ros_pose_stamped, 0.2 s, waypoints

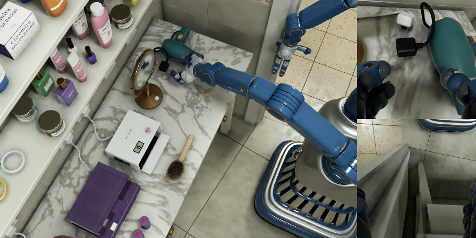R 386 -227 35, 0 0 -100, 0 100 0, 115, tips 0 -72 116, 15 70 117, -15 70 117. L 741 23 92, 75 -24 -62, -13 -97 22, 54, tips 0 39 115, 15 -38 117, -15 -38 117. Camera 306 847 1577, 21 -37 -90, -90 -43 -3
right_pose: {position: {x: 0.3859, y: -0.2269, z: 0.0350}, orientation: {x: 0.000, y: -1.000, z: 0.000, w: 0.000}}
right_gripper: {position: 0.1146}
right_thumb: {thumb_x: 0.0000, thumb_y: -0.0716, thumb_z: 0.1158}
right_index: {index_x: 0.0152, index_y: 0.0704, index_z: 0.1174}
right_middle: {middle_x: -0.0152, middle_y: 0.0704, middle_z: 0.1174}
left_pose: {position: {x: 0.7410, y: 0.0227, z: 0.0918}, orientation: {x: 0.900, y: -0.015, z: 0.417, w: 0.127}}
left_gripper: {position: 0.0540}
left_thumb: {thumb_x: 0.0000, thumb_y: 0.0390, thumb_z: 0.1155}
left_index: {index_x: 0.0152, index_y: -0.0376, index_z: 0.1171}
left_middle: {middle_x: -0.0152, middle_y: -0.0376, middle_z: 0.1171}

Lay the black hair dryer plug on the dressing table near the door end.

right_pose: {position: {x: 0.3858, y: -0.2269, z: 0.0350}, orientation: {x: 0.000, y: -1.000, z: 0.000, w: 0.000}}
left_pose: {position: {x: 0.7489, y: 0.0215, z: 0.0871}, orientation: {x: 0.894, y: -0.016, z: 0.430, w: 0.128}}
left_gripper: {position: 0.0547}
left_thumb: {thumb_x: 0.0000, thumb_y: 0.0393, thumb_z: 0.1155}
left_index: {index_x: 0.0152, index_y: -0.0380, index_z: 0.1171}
left_middle: {middle_x: -0.0152, middle_y: -0.0380, middle_z: 0.1171}
